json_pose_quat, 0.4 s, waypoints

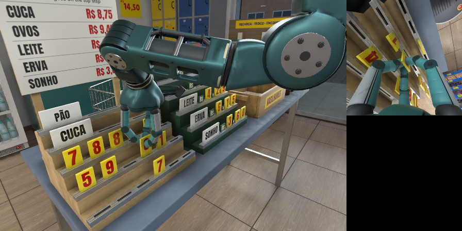R 460 79 105, 7 -1 -100, -44 90 -4, 0, tips 0 -6 148, 11 6 150, -6 3 148. Camera 113 376 354, 60 -71 -38, -77 -63 -3
{"arm": {"position": [0.460, 0.079, 0.105], "rotation": [0.033, -0.227, 0.973, -0.010], "gripper": 0.000, "thumb": [0.000, -0.006, 0.148], "index": [0.011, 0.006, 0.150], "middle": [-0.006, 0.003, 0.148]}}

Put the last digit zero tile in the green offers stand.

{"arm": {"position": [0.463, 0.058, 0.174], "gripper": 0.026, "thumb": [0.000, 0.014, 0.133], "index": [-0.022, -0.013, 0.120], "middle": [0.021, -0.012, 0.123]}}
